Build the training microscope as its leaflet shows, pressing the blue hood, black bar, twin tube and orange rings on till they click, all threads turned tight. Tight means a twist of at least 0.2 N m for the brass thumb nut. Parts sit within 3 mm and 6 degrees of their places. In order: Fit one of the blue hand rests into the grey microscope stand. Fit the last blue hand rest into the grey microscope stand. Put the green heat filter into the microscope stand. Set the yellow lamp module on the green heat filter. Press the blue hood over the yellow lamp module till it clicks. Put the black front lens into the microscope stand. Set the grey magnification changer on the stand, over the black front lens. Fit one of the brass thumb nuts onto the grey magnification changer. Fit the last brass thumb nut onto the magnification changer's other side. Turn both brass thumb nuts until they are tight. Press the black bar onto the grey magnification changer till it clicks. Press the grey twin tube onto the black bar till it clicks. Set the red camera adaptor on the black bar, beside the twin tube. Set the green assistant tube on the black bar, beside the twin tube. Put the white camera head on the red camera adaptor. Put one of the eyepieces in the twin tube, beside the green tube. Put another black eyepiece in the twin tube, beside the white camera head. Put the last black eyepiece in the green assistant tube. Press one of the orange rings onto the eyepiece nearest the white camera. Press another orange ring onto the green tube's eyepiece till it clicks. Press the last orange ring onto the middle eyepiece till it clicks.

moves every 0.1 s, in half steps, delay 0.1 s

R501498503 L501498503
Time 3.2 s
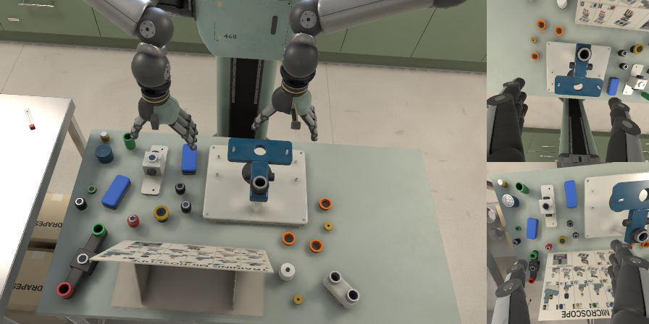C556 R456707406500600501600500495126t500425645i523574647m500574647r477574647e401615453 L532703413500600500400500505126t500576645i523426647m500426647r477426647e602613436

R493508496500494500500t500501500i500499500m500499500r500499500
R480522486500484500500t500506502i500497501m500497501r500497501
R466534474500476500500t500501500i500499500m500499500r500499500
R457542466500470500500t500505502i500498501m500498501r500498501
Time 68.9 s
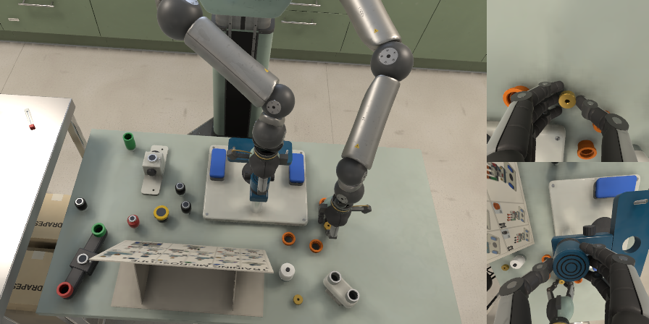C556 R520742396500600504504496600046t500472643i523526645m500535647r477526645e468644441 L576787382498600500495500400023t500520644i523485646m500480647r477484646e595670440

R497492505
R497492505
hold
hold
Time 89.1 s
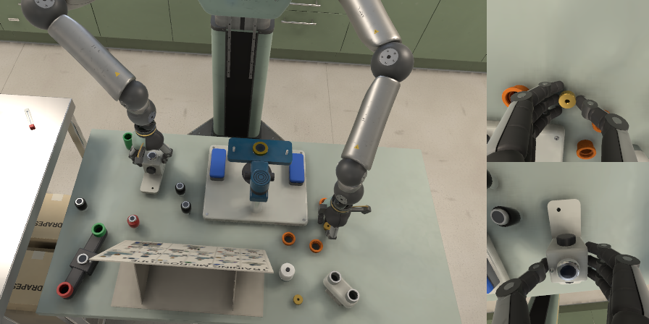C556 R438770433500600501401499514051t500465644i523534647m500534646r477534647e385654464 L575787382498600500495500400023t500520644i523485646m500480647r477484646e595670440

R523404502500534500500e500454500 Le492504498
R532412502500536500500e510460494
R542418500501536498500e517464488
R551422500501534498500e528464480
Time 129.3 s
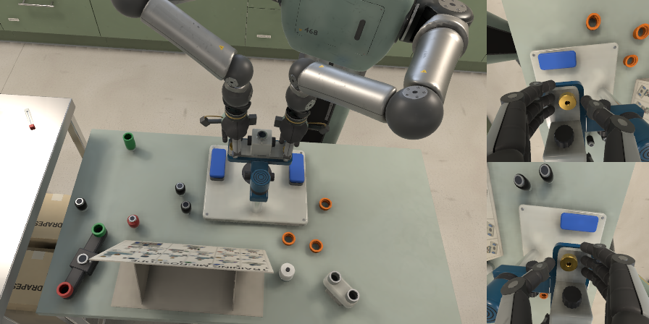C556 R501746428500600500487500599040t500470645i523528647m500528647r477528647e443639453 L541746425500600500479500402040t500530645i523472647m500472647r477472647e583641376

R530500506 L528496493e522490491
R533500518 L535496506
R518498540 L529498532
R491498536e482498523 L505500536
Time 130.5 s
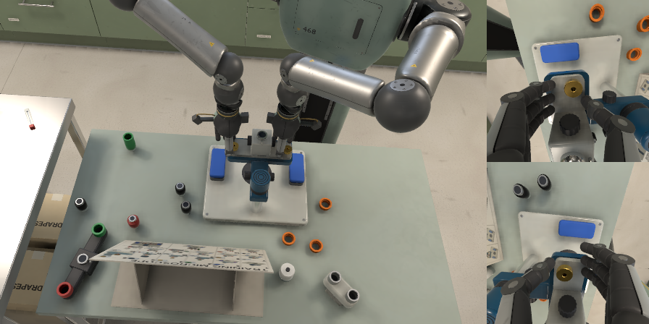C556 R499747428500600500487500599039t500471645i523528647m500528647r477528647e444639452 L539745426500600500479500402040t500529645i523472647m500472647r477472647e584641376

R533498543t500499500 L545498531
R491498540 L505498540
R464500509 L466498519
R453500491e474494539 L451498505e472496515
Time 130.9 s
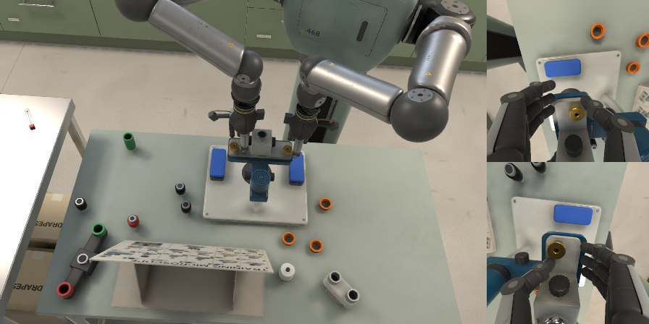C556 R505746434500600500487500599040t500470645i523528647m500528647r477528647e443639453 L546745429500600500479500402040t500530645i523472647m500472647r477472647e582641377

R446500501e469494550 L448498519e464498520
R462500501t500506500e478498536 L462500515t500495499e472502515
R488498479t500506499e502498496 L478498485t500494499
R527496468e520498463 L514498462
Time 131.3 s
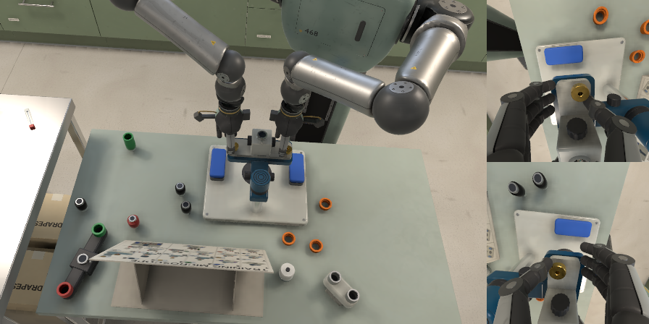C556 R496747432500600500487500599041t500469645i523528647m500528647r477528647e439638459 L536745430500600500479500402041t500531645i523472647m500472647r477472647e578641379

R566498483t500501500e539500439 L560500465t500499500
R565500512e533502451 L569500491
R533500543 L546498529
R494498539 L505498540
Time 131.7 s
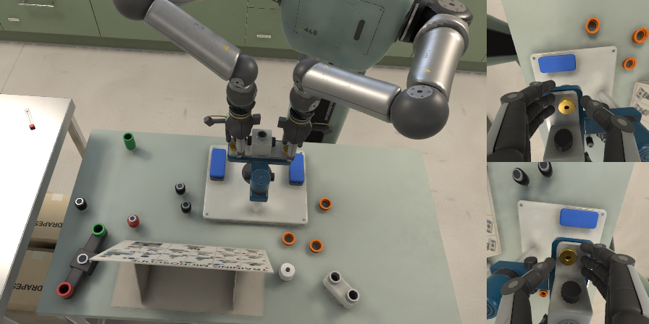C556 R507747430499600500486500599040t500471645i523528647m500528647r477528647e445639450 L546745425499600500479500402039t500529645i523472647m500472647r477472647e585640375

R467498508 L468498520
R453500491 L450498507
R445500500 L447498518
R459500502 L459500516
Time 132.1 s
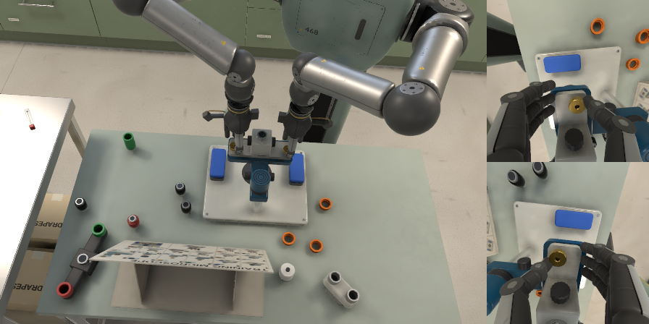C556 R500746432500600500486500599044t500466646i523528647m500528647r477528647e440639458 L540745429500600500479500402044t500534646i523472647m500472647r477472647e578641379

R488498479t500505499 L478500485t500494499
R527498468 L514498462t500497499
R566498483t500501500e539496439 L560498465t500499500
R567498513e533498451 L568500493
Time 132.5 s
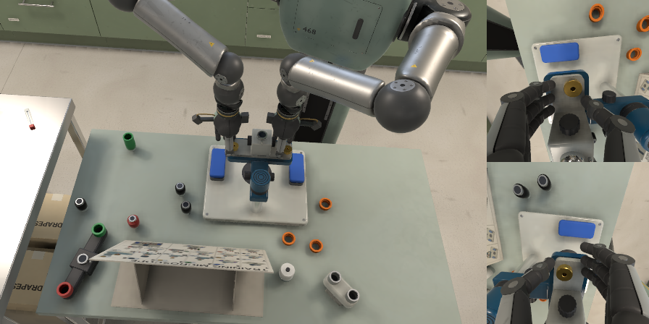C556 R499747428500600500487500599040t500471645i523528647m500528647r477528647e444639452 L539745426500600500479500402040t500529645i523472647m500472647r477472647e584641376

R533498543e508502488 L545498531
R491498540e483502521 L505498540
R464498509e478500532 L468498520
R453500491e474500539 L453500506
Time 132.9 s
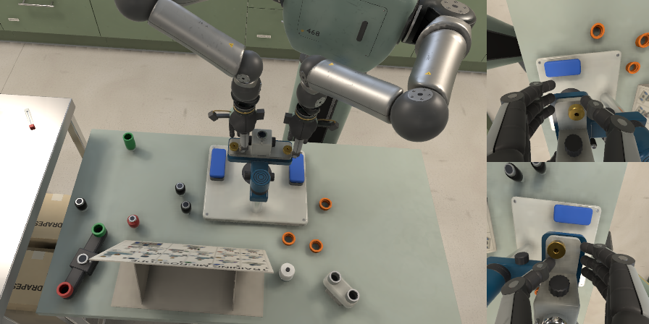C556 R505746434500600500487500599040t500470645i523528647m500528647r477528647e443639453 L546745429500600500479500402040t500530645i523472647m500472647r477472647e582641377

R446502501t500502499e467500550 L447498518
R460500500t500505499 L459500516t500495499
R485498480t500506499 L478498485t500494499
R526498470t500503499 L514498462
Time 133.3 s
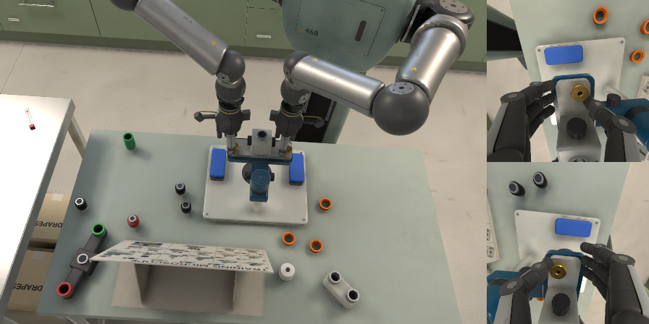C556 R496747431500600500487500599041t500469645i523528647m500528647r477528647e439639459 L536745430500600500479500402041t500531645i523472647m500472647r477472647e578641379

R566498483t500501500 L558498464t500499500e555490473
R568498511 L569500491
R534498541t500499500 L546498529
R491498540 L505498540
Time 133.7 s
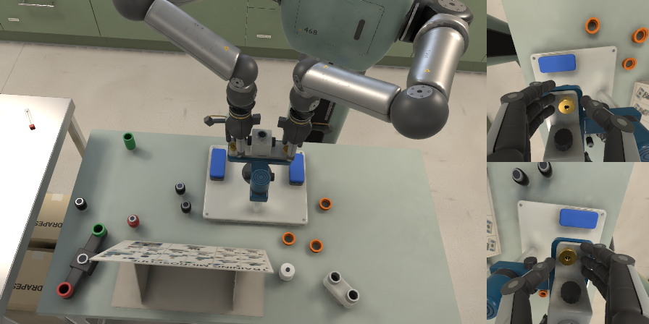C556 R507746430499600500486500599040t500471645i523528647m500528647r477528647e445639450 L546745425499600500479500402039t500529645i523472647m500472647r477472647e585640375

R464500509 L467498517
R453500491 L451500505
R446500501e469494550 L448498519
R460500500t500506500 L461500517
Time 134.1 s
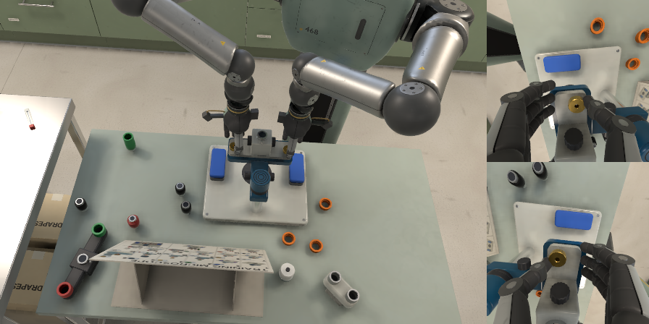C556 R500746432500600500486500599045t500466645i523528647m500528647r477528647e440639458 L540745429500600500479500402044t500534646i523472647m500472647r477472647e578641379

R489498477t500506499 L478498485t500495499
R527498468 L514498462
R568498484t500501500 L558498464t500499500
R567498513 L568500493
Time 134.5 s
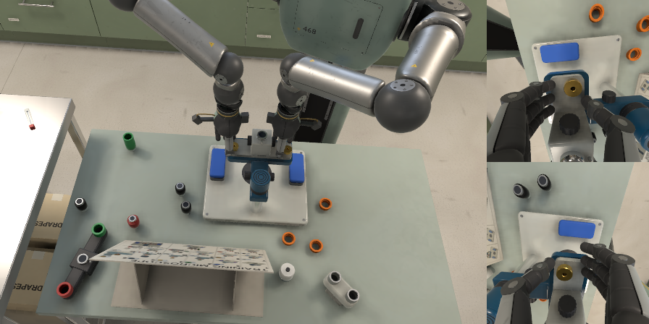C556 R500747428500600500487500599039t500471645i523528647m500528647r477528647e444639452 L539745426500600500479500402040t500530645i523472647m500472647r477472647e584641376

R531498542t500499500 L545498531e499498502
R491498540 L505498540e473498514
R464500509 L466498519
R453500491e474494539 L451500505
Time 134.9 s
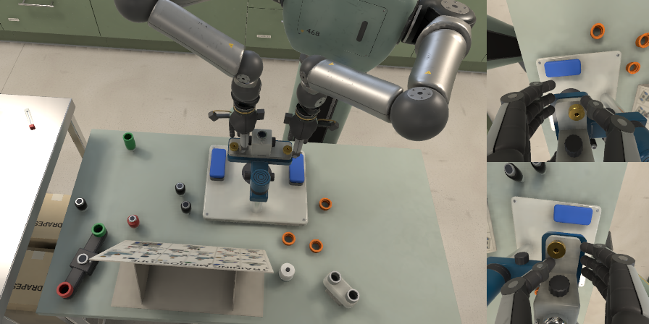C556 R505746434500600500487500599041t500470645i523528647m500528647r477528647e443640453 L546745429500600500479500402040t500530645i523472647m500472647r477472647e582640377

R446500501t500503500e469494550 L448500519
R460500500e478498536 L462500515t500495499
R488498479t500506499e501498498 L478498485t500494499
R516498468e519498469 L503498466
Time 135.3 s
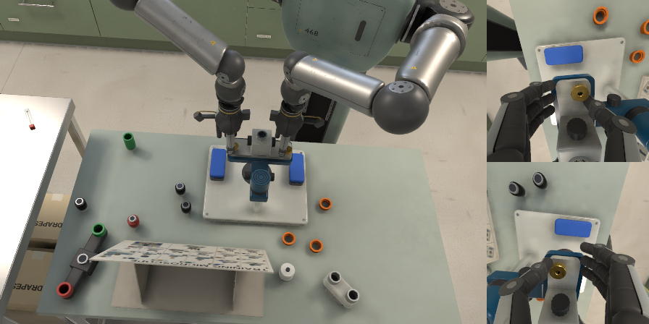C556 R496747432500600500487500599041t500469645i523528647m500528647r477528647e439639459 L536745430500600500479500402041t500531645i523472647m500472647r477472647e578641379

R536498480t500501500 L529498472t500499500
R536498495 L533498487
R520498505 L519498498
L505498503
